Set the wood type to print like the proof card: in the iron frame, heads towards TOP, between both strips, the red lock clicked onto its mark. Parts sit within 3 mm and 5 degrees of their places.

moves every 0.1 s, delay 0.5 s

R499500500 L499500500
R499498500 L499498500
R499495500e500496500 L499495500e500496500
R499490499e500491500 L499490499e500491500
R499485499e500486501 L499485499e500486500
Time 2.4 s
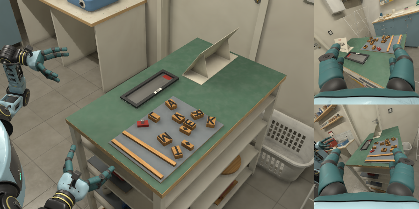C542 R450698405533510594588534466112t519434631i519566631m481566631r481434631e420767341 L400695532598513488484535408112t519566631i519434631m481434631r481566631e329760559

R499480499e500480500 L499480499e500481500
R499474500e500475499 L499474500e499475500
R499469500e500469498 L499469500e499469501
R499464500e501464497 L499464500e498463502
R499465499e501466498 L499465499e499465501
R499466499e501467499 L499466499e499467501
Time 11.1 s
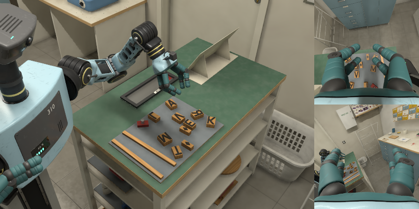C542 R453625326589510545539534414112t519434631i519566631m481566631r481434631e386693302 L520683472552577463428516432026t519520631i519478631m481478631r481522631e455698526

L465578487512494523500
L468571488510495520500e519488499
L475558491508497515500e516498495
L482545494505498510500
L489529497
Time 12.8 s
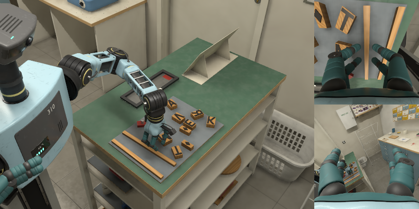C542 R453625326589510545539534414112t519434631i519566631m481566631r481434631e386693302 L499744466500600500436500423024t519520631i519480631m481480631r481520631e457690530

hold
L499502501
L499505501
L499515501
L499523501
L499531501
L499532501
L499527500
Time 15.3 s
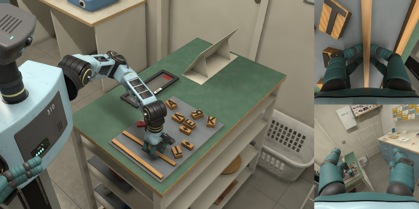C542 R453625326589510545539534414112t519434631i519566631m481566631r481434631e386693302 L499756466500600500436500424015t518515631i519484631m481484631r481516631e455694529

L499474502500499500500e502492503
L500468507500497500500
L500467514500494500500
L501474528500489501500e486480514
L502483543500484501500t500485493i500525487m500516492r500485492e469493513
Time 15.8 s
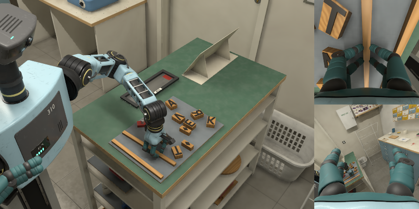C542 R453625326589510545539534414112t519434631i519566631m481566631r481434631e386693302 L499756466500600500436500423010t518513630i519487630m481487630r481513630e455693529

L503491561500477501500t500486493i500523488m500515492r500485492e451510509
L503496578501471501500t500487494i500522489m500514493r500486493
L502499591502465501500i500521490r500487494
L501500598502463501500
L500501601502462502500i500522489r500487493
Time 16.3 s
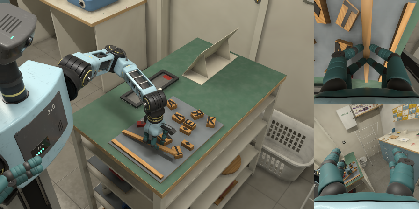C542 R453625326589510545539534414112t519434631i519566631m481566631r481434631e386693302 L499746470501600500440500420010t518513630i519487630m481492628r481508628e454688532

L500501601502462502500
L499501601502462502500
L499501601502461502500
L498501600502461502500
L498501600502462501500
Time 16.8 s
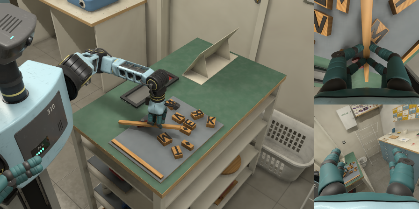C542 R453625326589510545539534415112t519434631i519566631m481566631r481434631e386693302 L501743497500600498473498404010t518513630i519487630m481492628r481508628e434693534

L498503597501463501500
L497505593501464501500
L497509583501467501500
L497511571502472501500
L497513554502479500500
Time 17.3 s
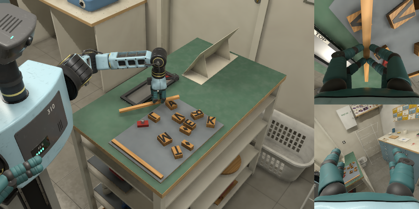C542 R453625326589510545539534414112t519434631i519566631m481566631r481434631e386693302 L501744536497600498523499403010t518513630i519487630m481492628r481508628e427694533

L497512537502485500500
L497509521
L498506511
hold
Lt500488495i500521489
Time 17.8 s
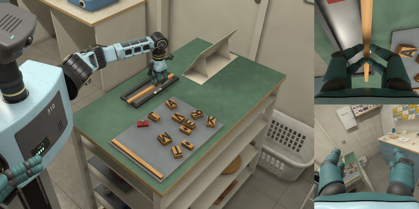C542 R453624327589510545539534414112t519434631i519566631m481566631r481434631e386693302 L501746570497600496564499423010t518513630i519487630m481492628r481508628e436690535

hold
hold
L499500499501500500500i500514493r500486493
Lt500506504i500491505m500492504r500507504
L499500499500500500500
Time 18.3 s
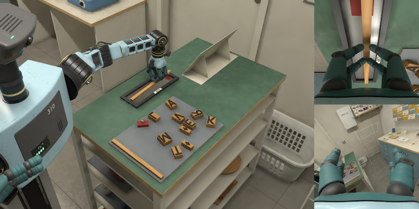C542 R453625327589510545539534414112t519434631i519566631m481566631r481434631e386693302 L500749579497600496573500432010t518513630i519487630m481492628r481508628e441688536

L499499500t500512503i500485504m500486503r500513503
L498499502r500511502
L497498503500499500500
L496498504499499499500t500503500r500504500
L495498505499498499500
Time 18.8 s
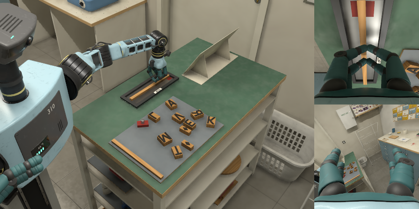C542 R453625327589510545539534414112t519434631i519566631m481566631r481434631e386693302 L501750580497600497573500432000t518508628i519495627m481494628r481506628e441688535

L495499505
L495500504499498499500e500504498
L496502502
L498506500
L499512499
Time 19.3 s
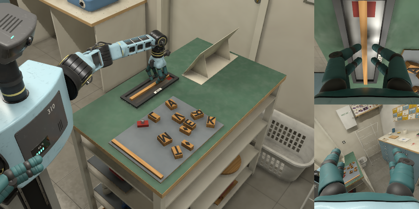C542 R453625327589510545539534414112t519434631i519566631m481566631r481434631e386693302 L500749580497600497574500432023t518520631i519481631m481481631r481519631e441688536

L499518500
L499518500
L499514500
L499508500
hold
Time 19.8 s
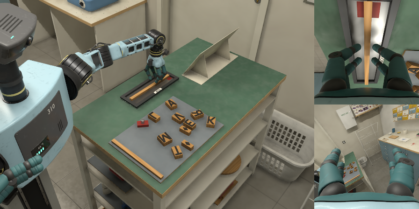C542 R453625327589510545539534414112t519434631i519566631m481566631r481434631e386693302 L499750582499600495575498434024t518520631i519480631m481480631r481520631e441689535

hold
L499500499
hold
hold
hold
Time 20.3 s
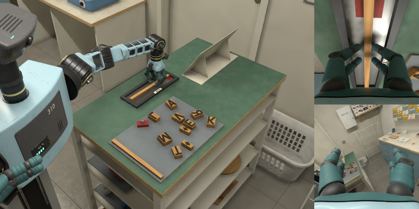C542 R453625327589510545539534414112t519434631i519566631m481566631r481434631e386693302 L499756582498600495575498434024t518520631i519480631m481480631r481520631e443690534

hold
hold
L499499499
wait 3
Lt500495500i500505500m500505500r500495500
hold
Lt500495500i500505500
Lt500499500i500501500m500501500r500499500
Lt500493498i500510497m500509497r500491497
Lt500487494i500519491m500519492r500481492
Lt500483492i500526487m500525488r500475488
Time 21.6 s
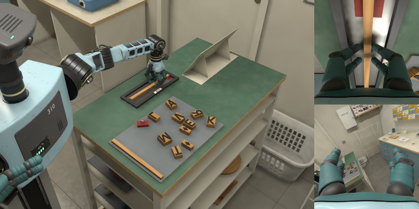C542 R453625327589510545539534414112t519434631i519566631m481566631r481434631e386693302 L499756582498600495575498434020t518518631i519482631m481482631r481518631e443690534

Lt500485493i500523488m500522489r500478489
L499498499t500487494i500522489r500480490
L499497499
L500495499m500521490
L501494498501501500500i500521490
L503494497501502501500
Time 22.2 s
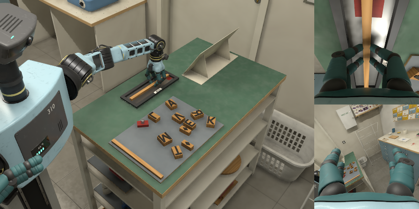C542 R453625327589510545539534414112t519434631i519566631m481566631r481434631e386693302 L499756582498600495575498434010t518513630i519487631m481487630r481513630e443690534

L503496496
L503497496
L502499497500501501500
hold
hold
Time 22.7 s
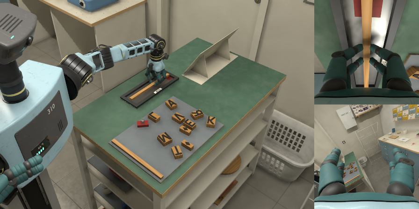C542 R453625327589510545539534414112t519434631i519566631m481566631r481434631e386693302 L499755581498600496575498434010t518513630i519487631m481487630r481513630e442690534

hold
Li500522489m500521489
hold
hold
L499499499
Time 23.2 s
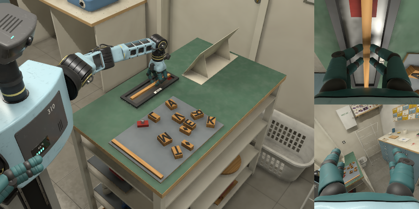C542 R453625327589510545539534414112t519434631i519566631m481566631r481434631e386693302 L500755580497600496574500432010t518513630i519487631m481487630r481513630e443690534

L499499498500500501500
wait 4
L500500500
L501500501
L502500502
L502500503
hold
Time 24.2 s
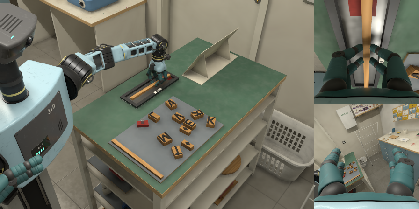C542 R453625327589510545539534414112t519434631i519566631m481566631r481434631e386693302 L500755580496600496573501432010t518513630i519487631m481487630r481513630e444690534

L500501501
L500503501501500498500
L499505500502500498500
L499506500503500497500
L499506500i500523488m500522488r500479489
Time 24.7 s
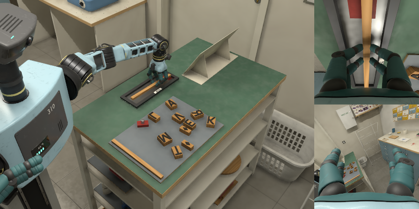C542 R453625327589510545539534414112t519434631i519566631m481566631r481434631e386693302 L501755580496600496573501432010t518513630i519487631m481487630r481513630e445689534

hold
L499503500
Lt500486494i500524488m500523488r500477488
Lm500524488
Lt500485494
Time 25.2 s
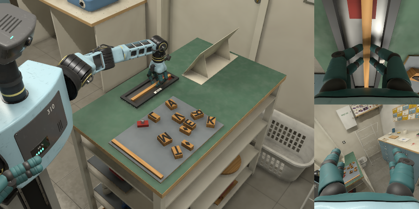C542 R453625326589510545539534414112t519434631i519566631m481566631r481434631e386693302 L501756580498600498573500432010t518513630i519487630m481487630r481513630e444690534

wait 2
Lt500493497i500513495m500513495r500488495
Lt500500499i500501500m500500499r500501500
Lt500502500i500498500m500498500r500502500
Lt500504500i500496500m500496500r500504500
Lt500503500i500495500m500496500r500503500
Lt500503500
Li500496500
Lt500502501i500496501
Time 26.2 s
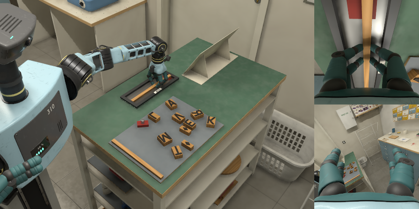C542 R453625326589510545539534414112t519434631i519566631m481566631r481434631e386693302 L501757580499600499573500432011t518514630i519487630m481486630r481514630e443691534

L498500498499500499500r500502500
L495500495498500497500t500502501i500497501
L488498489494500493500t500502500r500501500
L480496482489500487500
L476494480487500485500t500500499
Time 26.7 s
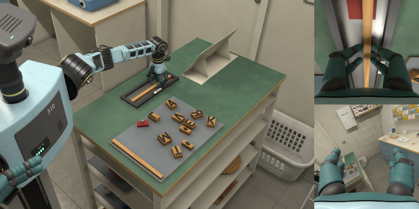C542 R453625327589510545539534414112t519434631i519566631m481566631r481434631e386693302 L501757580499600499573500432019t518518630i519483630m481482630r481518630e443691534

L478493482488499486500t500499500
L487494484492499490500m500499500
L498497485t500500501m500498500r500501500
L508499486t500501500
L513499486t500502500
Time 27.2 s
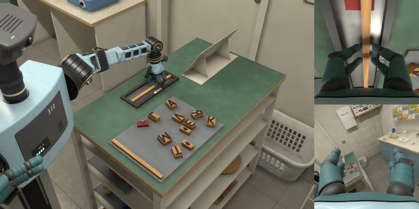C542 R453625327589510545539534414112t519434631i519566631m481566631r481434631e386693302 L498757577507599492573490432023t518520630i519480630m481482630r481519631e437693534

L512499488t500501500
L509499490
Lr500501500
L500500499
L497498502
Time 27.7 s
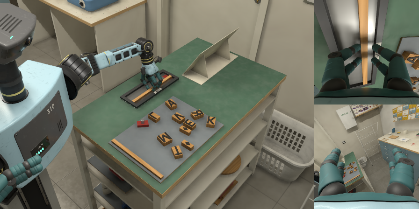C542 R453624327589510545539534414112t519434631i519566631m481566631r481434631e386693302 L496755571518597484572476434024t518520631i519480631m481480630r481520631e427698531

L495495503e500501500
L495490503501500502500e499499501
L496483502503500503500t500501500e499497502
L497480501504500504500m500499500
L499482501504500504500
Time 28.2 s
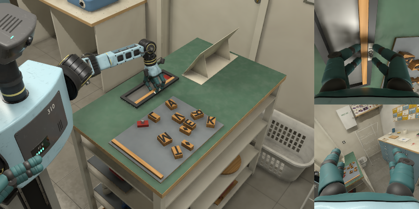C542 R453625327589510545539534414112t519434631i519566631m481566631r481434631e386693302 L499755568518597484572476434025t518520631i519479631m481480630r481521631e428698531

L499487500
hold
hold
hold
hold
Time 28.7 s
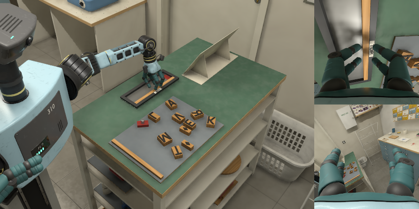C542 R453624327589510545539534414112t519434631i519566631m481566631r481434631e386693302 L498750569515598487572480434026t518521631i519479631m481479630r481521631e427697531

L499497500m500499500
L499493500t500497499i500506499m500505499r500494499
L499485500t500499500i500501500m500501500r500499500
L499479498500501500500t500495499i500508498m500507498r500493498
L499479493500503500500t500502501i500499501m500498501r500501501
L498484486500506500500t500501501i500498501m500499501r500502501
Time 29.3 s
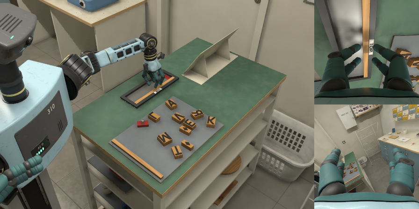C542 R453625327589510545539534414112t519434631i519566631m481566631r481434631e386693302 L498748569513598488573483434026t518521631i519479631m481479630r481521631e427696532

L498490471500511500500
L497495455500517501500
L496497436500525501500
L495499421500531501500i500499500
L493500410500535501500e481509491
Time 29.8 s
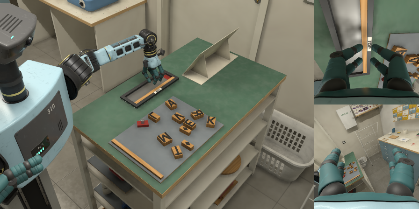C542 R453624327589510545539534414112t519434631i519566631m481566631r481434631e386693302 L497742568513598488572483432019t518519631i519484630m481482630r481517630e427695533

L492500403500538501500e486508492
L491500400500539500500
L491500398500540500500
L490500397499540500500
L489499397499540501500
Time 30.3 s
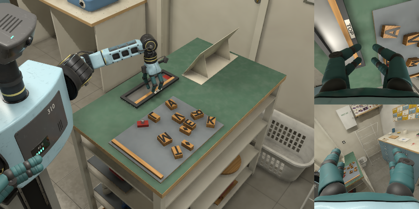C542 R453624327589510544539534414112t519434631i519566631m481566631r481434631e386693302 L497740548509599487551485415024t518520631i519481631m481480631r481520631e421697531

L488499397499540501500
L488500397500540500500
L487502399499539500500
L486504403499538500500e581479504
L486507415499534500500e582480495
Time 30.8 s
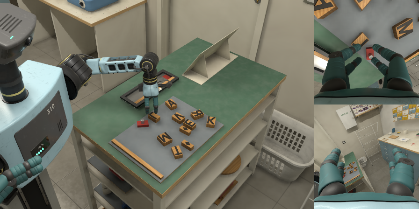C542 R453625326589510544539534414112t519434631i519566631m481566631r481434631e386693302 L494741510501599487502487401024t518520631i519480631m481480631r481520631e418698530

L487511430499528500500e569495484
L490512450499521500500e545510479
L493512465499514500500
L496509479499509500500
L498507489
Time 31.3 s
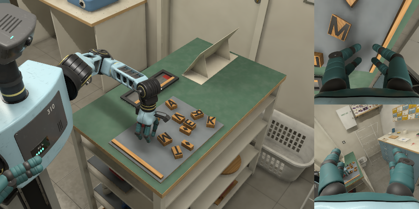C542 R453625326589510544539534414112t519434631i519566631m481566631r481434631e386693302 L489742470494599490452488413024t518520631i519480631m481480631r481520631e439693534

hold
hold
hold
hold
hold
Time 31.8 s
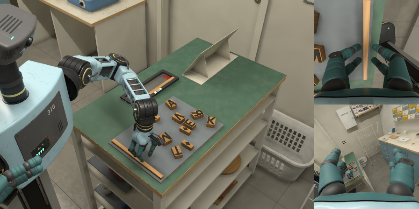C542 R453625326589510545539534414112t519434631i519566631m481566631r481434631e386693301 L486746453492599492433488427024t518520631i519480631m481480631r481520631e457695527

hold
hold
L499500502
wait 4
L500503500
L500509500
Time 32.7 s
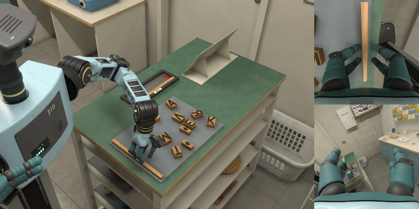C542 R453625326589510545539534414112t519434631i519566631m481566631r481434631e386693302 L486747453491599491432488428024t518520631i519480631m481480631r481520631e458696526

L500519499
L500527499
L500527500
L500521500
L499512501
L499506501
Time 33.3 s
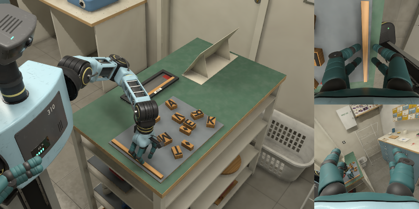C542 R453625326589510545539534414112t519434631i519566631m481566631r481434631e386693302 L486748453491599491432488428024t518520631i519480631m481480631r481520631e458696526

hold
hold
hold
Lt500494500i500504501m500504501r500495500
hold
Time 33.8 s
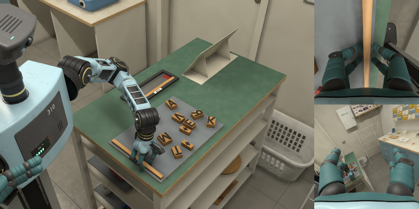C542 R453625326589510545539534414112t519434631i519566631m481566631r481434631e386693302 L487756452492599491432488428024t518520631i519481631m481480631r481520631e456699525

Lr500495500
Lt500497500i500504500m500505500r500496500
Lt500494498i500509497m500509497r500491497
Lt500488495i500519492m500518492r500482492
L498501500t500485493i500523489m500522489r500478489
L498498500t500488494i500520491m500519491r500481491
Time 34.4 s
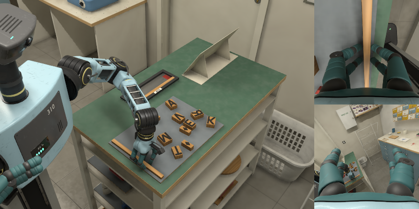C542 R453625326589510545539534414112t519434631i519566631m481566631r481434631e386693302 L487756453492599492432489427016t518516631i519483631m481483631r481516631e456699525

L498491500i500519492m500518492
L499480501t500489495
L500470504499498500500t500488495i500521491m500520491r500480491
L500464510500496500500t500486494i500523489m500522489r500478489e502481510
L501467522500492500500e495469519
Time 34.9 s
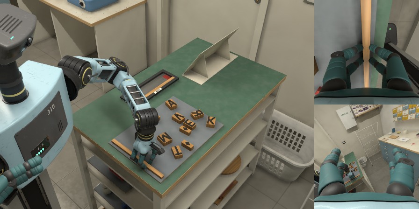C542 R453625326589510545539534414112t519434631i519566631m481566631r481434631e386693302 L487756453492599492432488427010t518512630i519486630m481486630r481513630e456699525

L503476536501487500500r500479489e483461527
L505485552501482500500t500487494e460475526
L507492569501477500500
L508497585502472500500
L508500597503467501500
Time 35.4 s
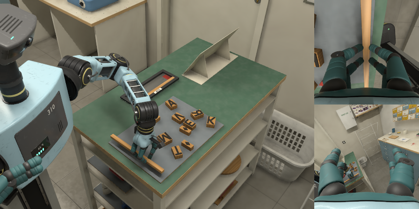C542 R453625326589510545539534414112t519434631i519566631m481566631r481434631e386693302 L487747454492599491434488426010t518512630i519486630m481486630r481512630e457695527

L507501603504465501500
L506501605504465502500
L506501604504465502500
L505501603504465502500
L505501603504465501500
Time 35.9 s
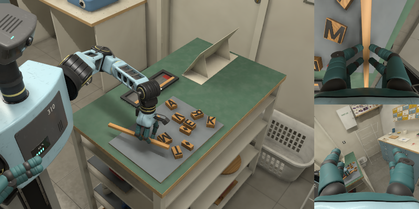C542 R453625326589510545539534415112t519434631i519566631m481566631r481434631e386693302 L490742476495599488456487411010t518512630i519486630m481486630r481512630e441690535

L504501602503465501500
L504501602503465502500
L504501601502465502500
L504502600502465502500
L503504597502466502500
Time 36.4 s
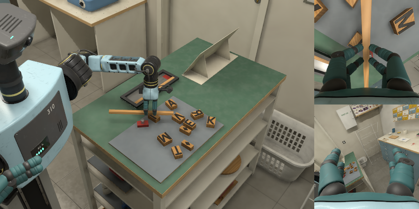C542 R453625326589510545539534415112t519434631i519566631m481566631r481434631e386693302 L494742515498599489500489401010t518512630i519486630m481486630r481512630e420694532

L502508590503468502500
L501511579503472501500
L500514563503477501500
L500514545502483501500
L499512529502489501500
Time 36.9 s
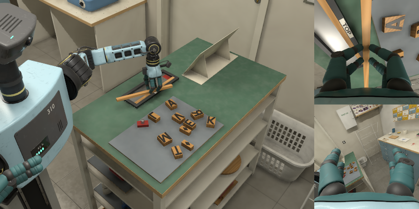C542 R453625327589510545539534414112t519434631i519566631m481566631r481434631e386693302 L496743554500599490545491411010t518512630i519486630m481486630r481512630e423692534

L499509515
hold
hold
hold
hold
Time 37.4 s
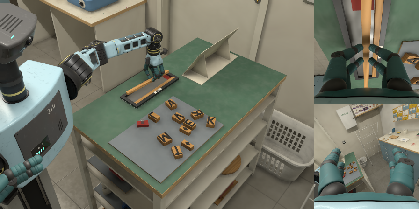C542 R453624327589510545539534414112t519434631i519566631m481566631r481434631e386693302 L497747580501600491571493430010t518512630i519486630m481486630r481512630e436687537

hold
hold
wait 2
L498499499
hold
hold
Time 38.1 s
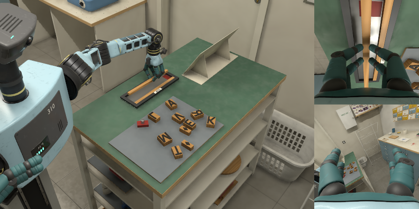C542 R453625327589510545539534414112t519434631i519566631m481566631r481434631e386693302 L497749583501600492574494433010t518512630i519486630m481486630r481512630e440686536

hold
L500499499
L500500499
L501501498500501500500
L501504498
L500509498
L500513499t500487495i500524488m500523488
L500513500
L500511501
L501506502
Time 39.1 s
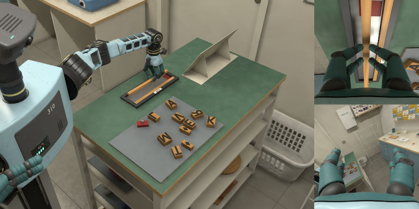C542 R453625327589510545539534414112t519434631i519566631m481566631r481434631e386693302 L497749583501600492574494433010t518512630i519486630m481486630r481512630e439686536

L501503503t500487495i500523489m500522489r500480490
L502501502
L501501501t500488495i500522489m500521489
L500502501501500499500i500521490m500521490r500481491
L500504500502500498500t500489495m500520490
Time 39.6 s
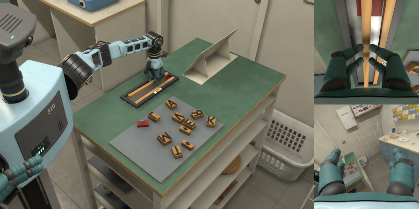C542 R453624327589510545539534414112t519434631i519566631m481566631r481434631e386693302 L498754582501600492573494432010t518512630i519486630m481486630r481512630e441687536

L499506500503500498500r500482491
L499506500503500498500t500489496m500520491
L499505500502500498500m500520490r500481491
Lt500488495i500522489m500521489r500480490
hold
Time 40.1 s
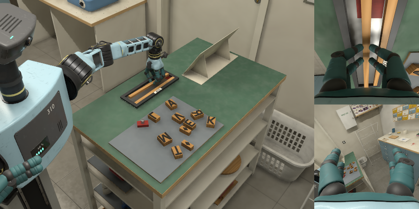C542 R453625326589510545539534414112t519434631i519566631m481566631r481434631e386693302 L498755583501600492573494432010t518512630i519486630m481486630r481512630e443687536

hold
Li500521490m500520490r500481491
hold
hold
L500500500t500494498i500511496m500511496r500490496
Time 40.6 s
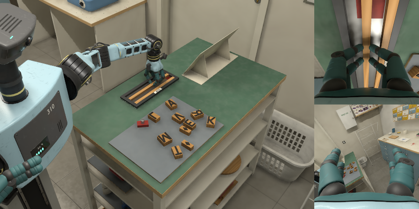C542 R453625326589510545539534414112t519434631i519566631m481566631r481434631e386693302 L498757583504600496573494432010t518513630i519486630m481486630r481513630e440689535

Lt500501500i500501500m500501500r500499500
Lt500502500i500498500m500498500r500502500
Lt500504500i500496500m500496500r500504500
Lt500504500i500496500m500496500r500504500
Li500496500
hold
Li500496500m500499500
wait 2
L497499498501500501500e497504499
